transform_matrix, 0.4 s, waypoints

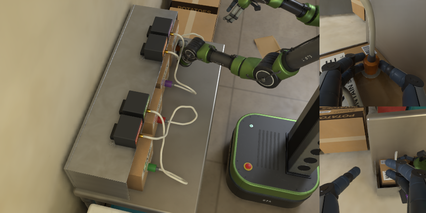R 417 -276 938, 51 1 -86, 0 100 1, 48, tips 0 -33 145, 12 32 146, -12 32 146. L 619 -151 789, 38 -80 -47, 4 53 -85, 22, tips 0 18 143, 12 -22 147, -12 -22 146. Base. Camera 465 1001 2000, 12 -55 -83, -98 -21 0
right matrix: -0.859 -0.004 0.512 0.417 0.000 1.000 0.008 -0.276 -0.512 0.006 -0.859 0.938; gripper: 0.048; thumb: 0.000 -0.033 0.145; index: 0.012 0.032 0.146; middle: -0.012 0.032 0.146
left matrix: -0.925 0.041 0.378 0.619 -0.301 0.526 -0.795 -0.151 -0.232 -0.849 -0.474 0.789; gripper: 0.022; thumb: 0.000 0.018 0.143; index: 0.012 -0.022 0.147; middle: -0.012 -0.022 0.146
base: 0.000 0.000 0.000

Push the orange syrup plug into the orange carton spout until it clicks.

right matrix: -0.858 -0.004 0.514 0.416 0.000 1.000 0.008 -0.276 -0.514 0.007 -0.858 0.939; gripper: 0.049
left matrix: -0.931 0.042 0.362 0.617 -0.286 0.530 -0.798 -0.151 -0.226 -0.847 -0.481 0.789; gripper: 0.034; thumb: 0.000 0.030 0.145; index: 0.012 -0.029 0.146; middle: -0.012 -0.029 0.146
